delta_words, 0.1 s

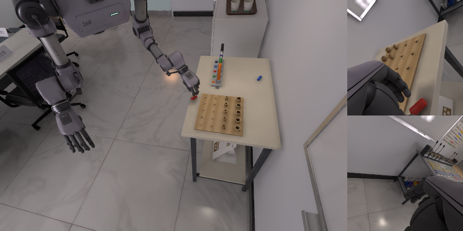R -422 607 418, 0 100 0, 52 0 -86, 96, tips 15 -12 123, 26 105 124, 5 106 125, -16 106 122, -40 102 103. L 33 792 830, 17 98 11, -57 0 82, 29, tips 15 -25 124, 22 -69 125, 5 -69 126, -11 -40 66, -27 -38 59. Base. Camera 849, -8 77 63, 100 10 0

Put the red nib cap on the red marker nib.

R right 0 L right 2 down 4 near 2 open 1t500501500i500499500m500500500r500499499l500500500 B500500500
